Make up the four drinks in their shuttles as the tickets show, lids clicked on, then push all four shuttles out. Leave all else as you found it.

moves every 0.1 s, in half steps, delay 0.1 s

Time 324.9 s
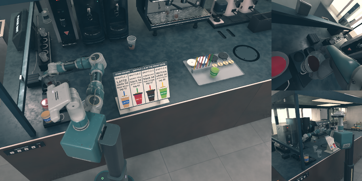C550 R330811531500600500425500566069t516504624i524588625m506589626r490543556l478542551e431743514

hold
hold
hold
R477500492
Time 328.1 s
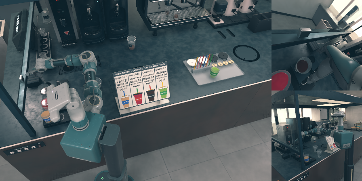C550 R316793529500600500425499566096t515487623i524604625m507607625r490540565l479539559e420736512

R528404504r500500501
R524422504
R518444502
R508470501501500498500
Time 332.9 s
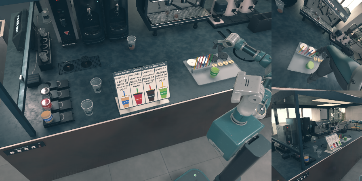C550 R647772571500600499494501600096t515488623i524604625m507607625r490540566l478539560e706733486

R527542520500506500500
R542564532500510500500
R546574539502512501500
R546580544502512501500
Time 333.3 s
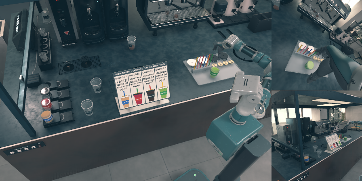C550 R653783577500600499499501600096t515488623i524604625m507607625r490540566l478539560e706737487

R544580543503512499500
R541582540503510499500e479514518
R541584535502510501500
R534584529502508501500
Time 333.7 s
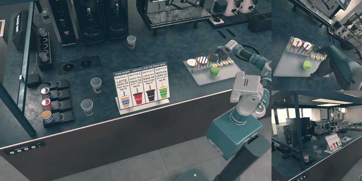C550 R662799586500600500506500600096t515488623i524604625m507607625r490540566l478539560e703739490

R526584522
R516570514
R508552507
R504534501
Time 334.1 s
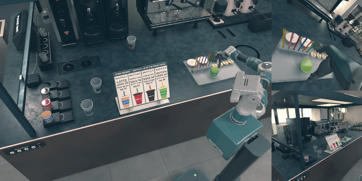C550 R668817592500600500509500600096t515488623i524604625m507607625r490540566l478539560e698745493

R503520499500502500500
R501508496
hold
R499498496
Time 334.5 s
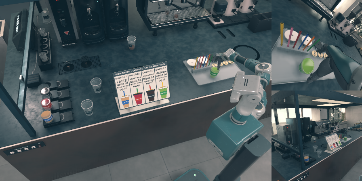C550 R669822593500600500510501600096t515488623i524604625m507607625r490540566l478539560e697747494

hold
hold
hold
hold
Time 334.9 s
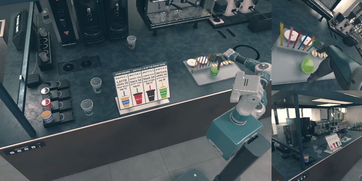C550 R669822593500600500510500600096t515488623i524604625m507607625r490540566l478539560e696747494

R500498494
hold
hold
hold
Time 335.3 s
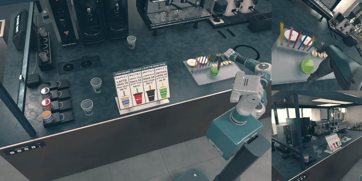C550 R669822593500600500510500600096t515488623i524604625m507607625r490540566l478539560e697747494

R498516493503500499500
R497536490e489508509
R497542490
R498536495
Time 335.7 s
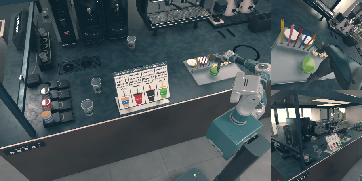C550 R669826592500600500510500600096t515488623i524604625m507607625r490540566l478539560e696748494

R498528495
R498518495
R499508496
hold
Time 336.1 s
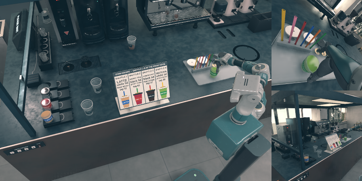C550 R669833592500600500510499600096t515488623i524605625m507607625r490540566l478539560e694750496

hold
Ri500502499
hold
hold
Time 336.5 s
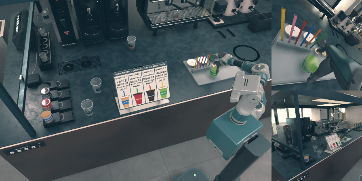C550 R669834592500600501510499600096t515488623i524605625m507607625r490540566l478539560e694750496

Rt500507501i500499500m500494500
Rt500513501m500488500
Rt500512502i500501500m500487501
Rt500503502m500487500
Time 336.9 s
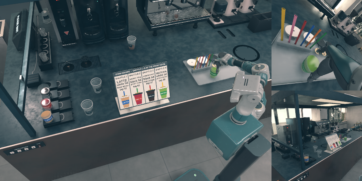C550 R669833592500600501510499600096t515489622i524603625m506601625r490540566l478539560e694750496

Rm500488500
Rt500505503i500495502m500499500
Rt499513503i500493502m500498500r500500498l501500498
Rt500522504i500490503m500496500r500500497l501500497
